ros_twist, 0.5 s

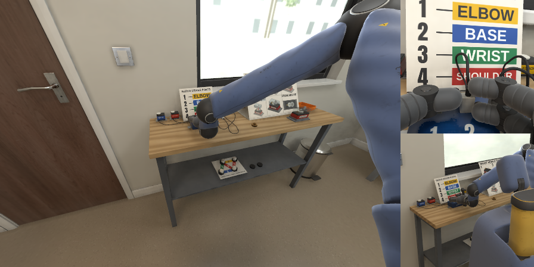R 866 -34 60, 97 8 -23, 9 -100 3, 8, tips 0 -17 158, 15 10 158, -15 16 160. Base. Head -2 32. Camera 144 -6 396, 84 -3 -53, -4 -100 0

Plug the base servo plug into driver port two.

twist: {linear: {x: 0.000, y: 0.000, z: 0.005}, angular: {x: 0.00, y: 0.00, z: 0.00}}
gripper: {position: 0.016}
thumb: {thumb_x: 0.000, thumb_y: 0.000, thumb_z: 0.000}
index: {index_x: 0.000, index_y: 0.002, index_z: 0.000}
middle: {middle_x: 0.000, middle_y: 0.000, middle_z: 0.000}
cmd_vel: {linear: {x: 0.000, y: 0.000}, angular: {z: 0.000}}
head: {pan: 0.00, tilt: 0.00}
